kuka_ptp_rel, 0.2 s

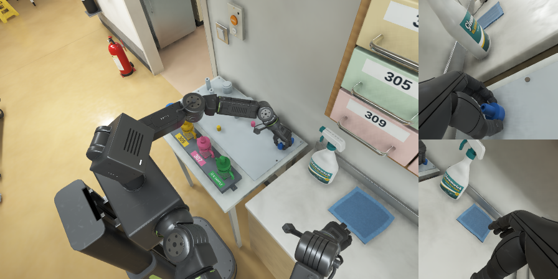R joints -63 76 91 125 87 -82 21, 376 -427 241, 0 0 -100, 100 0 0, 81, tips 13 -10 103, 18 89 104, 3 90 105, -11 90 102, -24 88 86. L joints 85 5 -109 45 127 -43 -46, 636 -44 17, 0 0 -100, -33 94 0, 20, tips 13 -19 105, 20 -53 105, 5 -51 106, -8 -33 49, -18 -34 44. Torso joints 693. Base. Camera 101 -452 1009, 26 54 -80, 79 -60 -15

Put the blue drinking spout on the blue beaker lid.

R: PTP_REL {A1 0.02, A2 0.01, A3 0.06, A4 0.13, A5 -0.01, A6 -0.07, A7 0.12}
L: PTP_REL {A1 4.71, A2 7.47, A3 -1.50, A4 12.60, A5 -1.87, A6 1.93, A7 5.26}
L: GRIP(5.0)
L: SET_ring({ring_x 0.2, ring_y -0.9, ring_z -1.3})
